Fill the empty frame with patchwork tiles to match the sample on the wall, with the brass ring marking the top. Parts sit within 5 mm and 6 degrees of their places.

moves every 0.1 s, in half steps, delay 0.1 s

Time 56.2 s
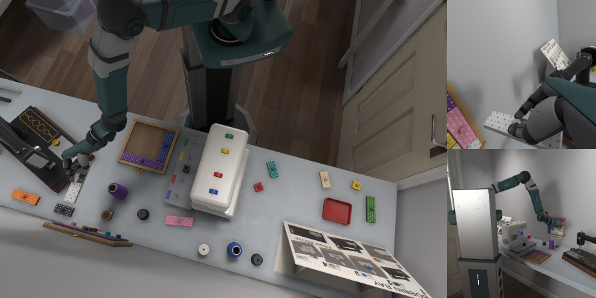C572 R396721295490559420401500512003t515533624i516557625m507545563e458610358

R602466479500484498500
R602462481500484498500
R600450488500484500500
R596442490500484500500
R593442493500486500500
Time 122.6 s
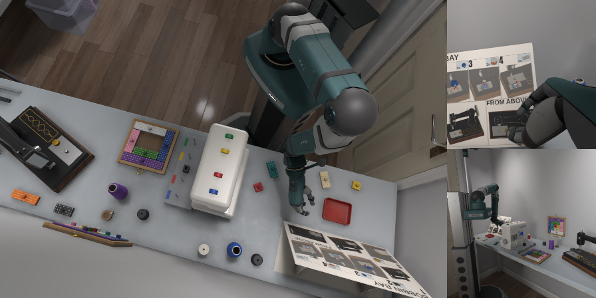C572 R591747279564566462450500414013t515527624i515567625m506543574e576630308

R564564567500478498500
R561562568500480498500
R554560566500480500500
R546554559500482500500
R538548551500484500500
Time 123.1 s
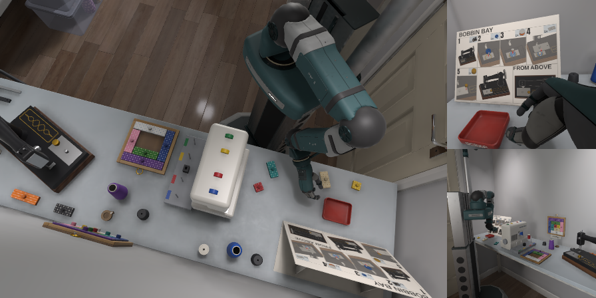C572 R607764296570566475466500406013t515527624i515567625m506543574e592650311

R528542541500488500500
R520534532502490500500
R512518518
R506506507500498500500
hold
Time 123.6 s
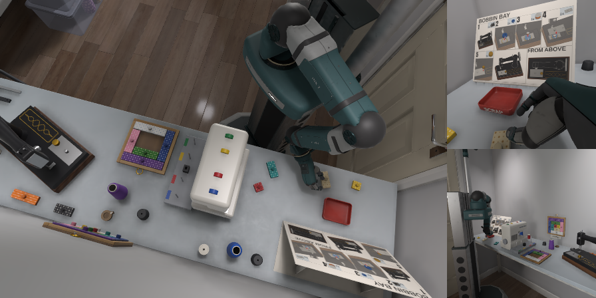C572 R613772305572566481474500403013t515527624i515567625m506543574e597658314

hold
R512502508500496500500
R524504517500492500500
R532508524500488500500
R534512525500488500500
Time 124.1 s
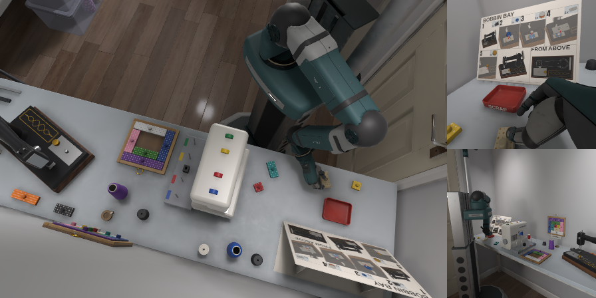C572 R616773307573566484479500402013t515527624i515567625m506543574e601659316

R527520519500492500500
R514526509500496500500
R507526505500498500500
R502520502
R500510502
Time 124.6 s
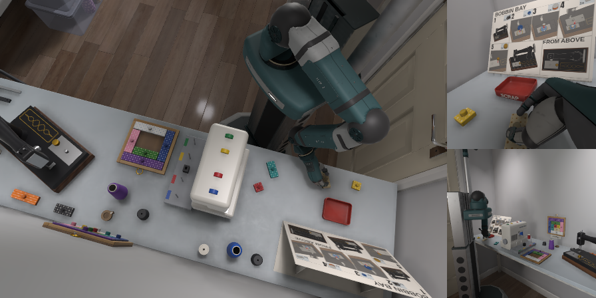C572 R621778310574566488484500401013t515527624i515567625m506543574e603664319

R498504500
hold
hold
Rt500504500i500497500
hold
Rt500504500
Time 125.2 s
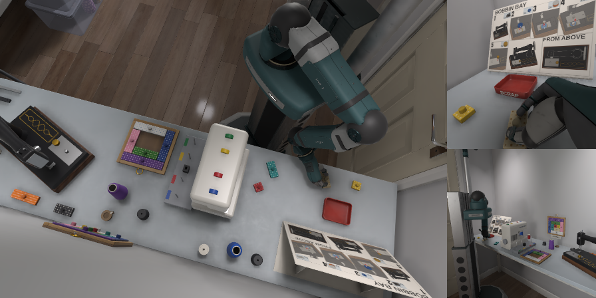C572 R621779310574566488484500401010t515529624i515565625m506543574e603665319

Rt500504500i500497500
Rt500504500i500497500
Ri500497500
Rt500504500i500496500
Rt499504500
Rt500499500i500500501
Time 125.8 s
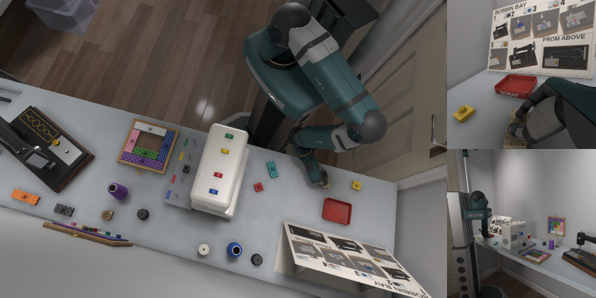C572 R621779310574566488484500401003t515535625i515561626m506544574e603665319

Rt500503499i500497499m500500499
Rt501507497i501493497m500500497
Rt501509497i502492497
Rt500509497i501492497m500500497
Ri501492498m500500497
R500496500m500500497
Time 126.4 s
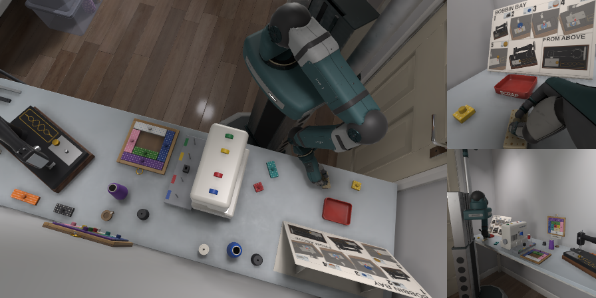C572 R621779310574566488484500401001t515536624i516560625m506544571e603665319

R500480500t501508498m500500497
R499460496
R493440487500504500500m500500497
R486428474500508500500
R476424456500512500500
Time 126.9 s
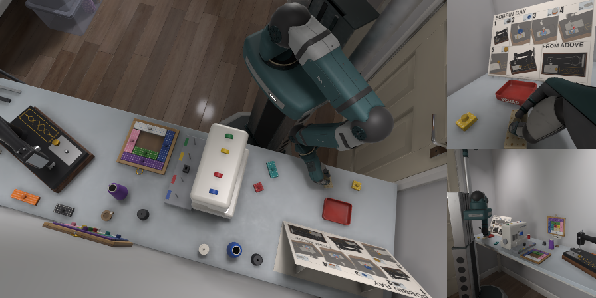C572 R620770308574566487482500402002t515535624i516559625m507544567e602653317

R464428440500518500500m500500497
R452438431500522500500
R440446427500524500500
R433450429500524500500m500501498
R427452432500524500500
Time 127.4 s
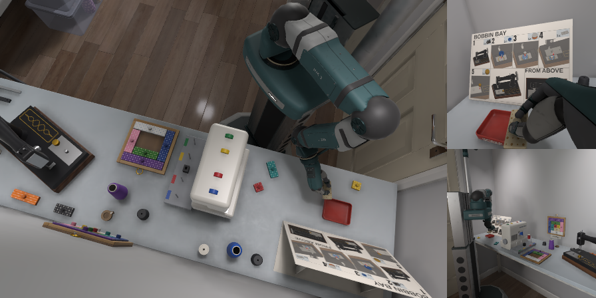C572 R608753291570566474465500406002t515535624i516559625m507544564e587634311

R422452438498524500500
R417450443498524500500
R415450450500524500500
R412450454500524500500
R409448461500524500500
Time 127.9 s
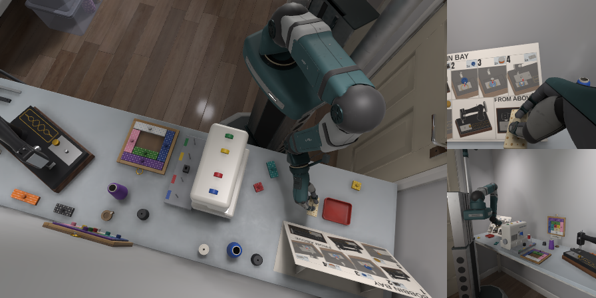C572 R587740276563566460446500416002t515535624i516559625m507545563e569619310

R408448465500524500500
R405448470500524500500
R404448475500524500500
R403448479498524500500
R402448483498522500500
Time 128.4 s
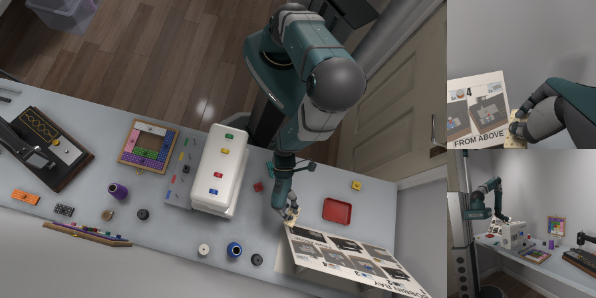C572 R563726267553566447429501430002t515535624i516559625m507545563e552604316

R401448488500522502500
R402448492500522502500
R400448494500524500500
R399448496500524500500
R399450498500522500500
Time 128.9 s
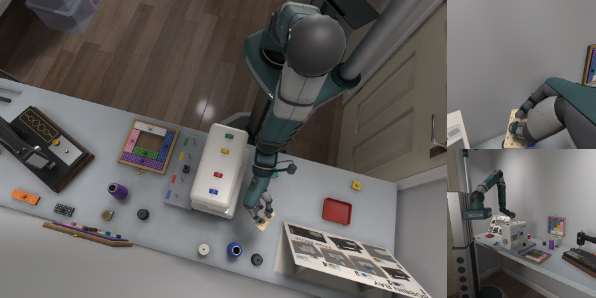C572 R537713264541566437416500446002t515535624i516559625m507545563e540592328

R400452500500522500500
R400456502500522500500
R405460505500520502500
R413468505500518502500
R423478505500516500500
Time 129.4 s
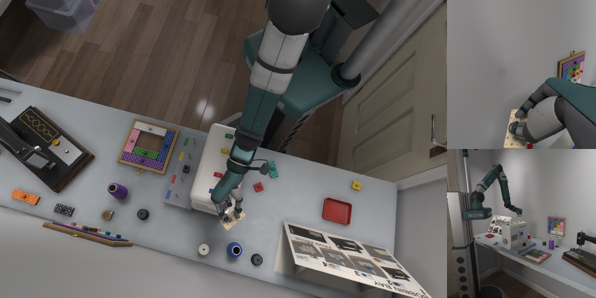C572 R512701264529566431407500462002t515535624i516559625m507545563e533584339

R440496505500512500500
R454510506500508502500
R474510504500506502500
R488504503500502500500
hold
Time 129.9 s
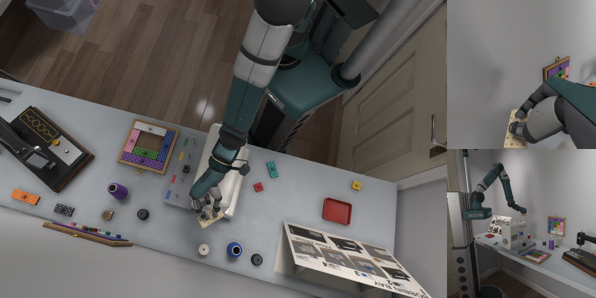C572 R501701265523566429405500470002t515535624i516559625m507545563e529585339

hold
B500500499
B497500491
B493500475
R500498502 B488501455
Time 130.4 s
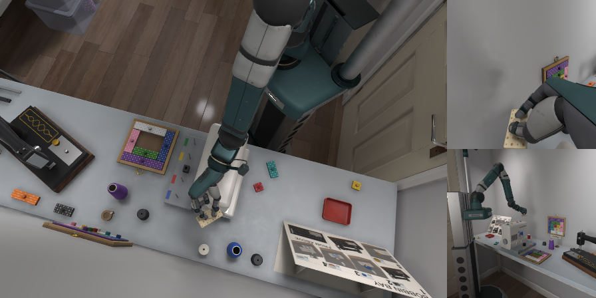C572 R500701266522566428404500471002t515535624i516559625m507545563e529585341

R498498502 B483501438
R497500503 B480501428
B479502422
R500500502500500500500 B479502422
R498500500 B481502431
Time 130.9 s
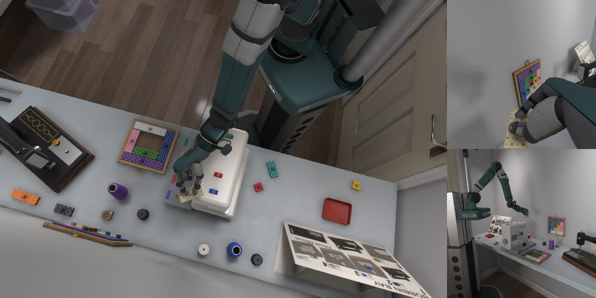C572 R482701287506566426400500492002t515535624i516559625m507545563e526585355

B485501444
B490501463
R500500498 B496501481
R502500498 B501501486
B505501477
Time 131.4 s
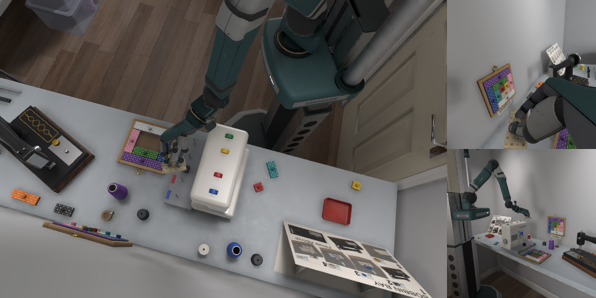C572 R472701303495566425400500506002t515535624i516559625m507545563e525585363

B507501461
B510500447
R498500502 B512500438
B514500433
R498500500 B514500433
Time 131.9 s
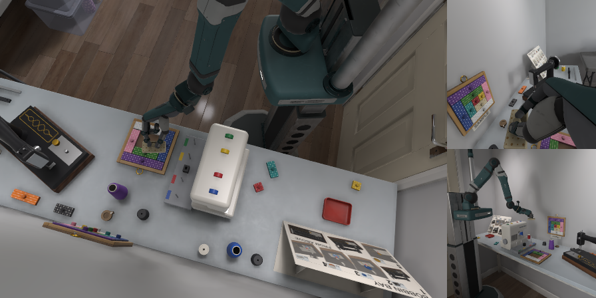C572 R452701324482566427403500524002t515535624i516559625m507545563e513585374

B512500436
B510500444
B508500457
B505501473
R502500500
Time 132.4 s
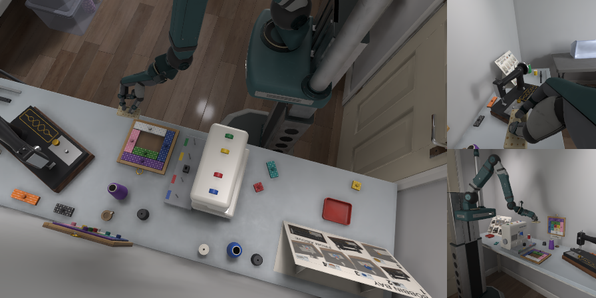C572 R433701350468566432409500542002t515535624i516559625m507545563e504585386

R503500497
Rt502508498
hold
hold
hold
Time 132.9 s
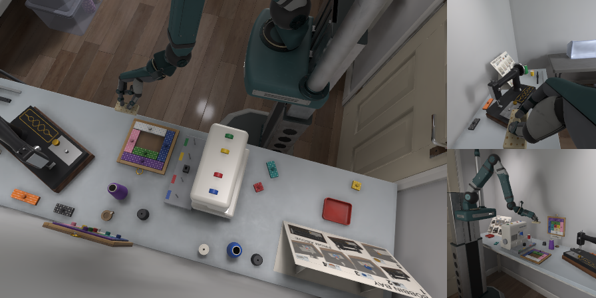C572 R433701351468566432410500543002t516535624i516559625m507545563e504585386

hold
R500518502 B500500500
R501540504
R499560504
R499572506
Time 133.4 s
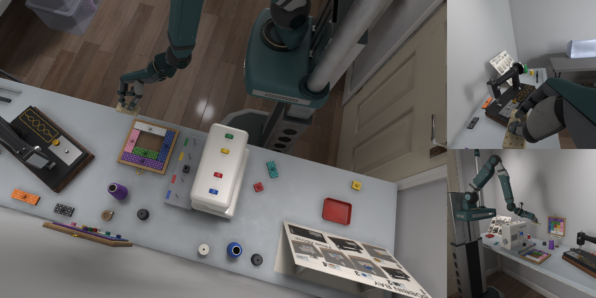C572 R433706352468566433410500543002t516535624i516559625m507545563e498591384

R500586508
R502598510502502500500
R500606510
R500606510
R500604510
